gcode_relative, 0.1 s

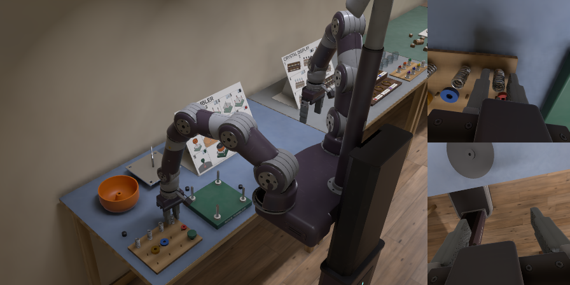R 282 -343 307, -1 0 -100, 0 -100 0, 94. L 454 272 41, 0 0 -100, -9 -100 0, 29. Base. Camera -487 1011 1219, 57 -59 -57, -71 -70 0

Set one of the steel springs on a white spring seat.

T2 G91 G1 X0.0 Y0.0 Z0.0 A0.0 B0.0 C0.0 S9.6
